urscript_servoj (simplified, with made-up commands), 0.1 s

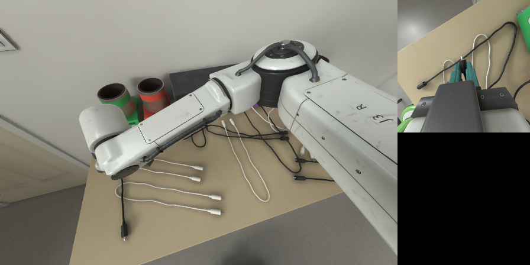R joints 10 87 -106 114 67 -59 37, 735 391 81, 11 36 -93, 96 -28 0, 15. Torso joints 435. Base. Head -14 54. Camera 513 177 496, 56 -15 -81, -25 -97 0
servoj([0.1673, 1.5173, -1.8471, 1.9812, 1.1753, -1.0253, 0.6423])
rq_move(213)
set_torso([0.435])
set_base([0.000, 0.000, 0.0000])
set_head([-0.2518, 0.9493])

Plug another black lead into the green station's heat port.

servoj([0.1300, 1.4872, -1.8391, 1.9389, 1.0663, -1.1128, 0.9679])
rq_move(255)
set_base([0.000, 0.000, -0.0001])
set_head([-0.2544, 0.9497])
